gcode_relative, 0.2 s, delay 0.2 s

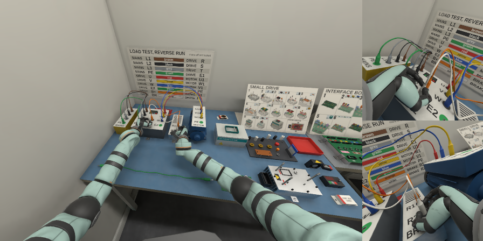R 666 -52 57, 74 53 -41, 58 -81 1, 11, tips 15 23 90, 15 56 92, 6 37 62. L 704 102 111, 57 -75 -34, -80 -60 -1, 0, tips 16 -30 89, 16 -48 91, 5 -36 57. Base. Head -7 36. Camera 133 -11 601, 74 -10 -66, -12 -99 1

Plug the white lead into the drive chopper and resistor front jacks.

T1 G91 G1 X-0.3 Y0.4 Z0.3 A0.0 B0.0 C0.0 S10.6
T2 G91 G1 X-0.6 Y0.2 Z0.4 A0.0 B0.0 C0.0 S12.9
T2 M100 (thumb) 0.2 -1.1 0.7
T2 M100 (index) -0.1 1.8 0.2
